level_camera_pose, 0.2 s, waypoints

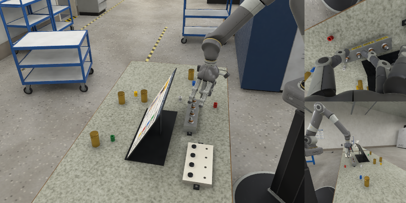R 272 714 1183, -1 100 -1, -60 -1 -80, 32, tips 0 -29 176, 30 124 157, 0 27 178, -30 125 157. Base. Camera 854, -1 54 84, 100 2 0
R568678546499600499440499420032t500500500i500500500m500500500r500500500 B500500500

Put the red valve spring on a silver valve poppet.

R576682555500600499448499415033m500499500r500499500
